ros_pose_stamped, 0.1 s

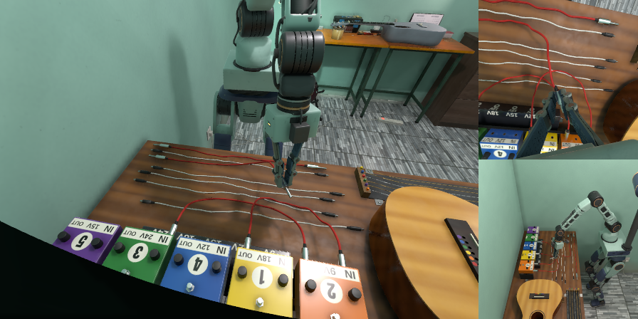R 532 106 138, 13 4 -99, -32 95 0, 12. Base. Camera 908 25 545, -72 -6 -69, -9 100 1
pose: {position: {x: 0.5317, y: 0.1057, z: 0.1378}, orientation: {x: -0.161, y: 0.984, z: 0.011, w: 0.070}}
gripper: {position: 0.0124}
base: {forward: 0.0000, left: 0.0000, turn_left: 0.000}

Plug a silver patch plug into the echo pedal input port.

pose: {position: {x: 0.5679, y: 0.0574, z: 0.1371}, orientation: {x: -0.078, y: 0.994, z: 0.005, w: 0.073}}
gripper: {position: 0.0000}
base: {forward: -0.0001, left: 0.0000, turn_left: 0.000}
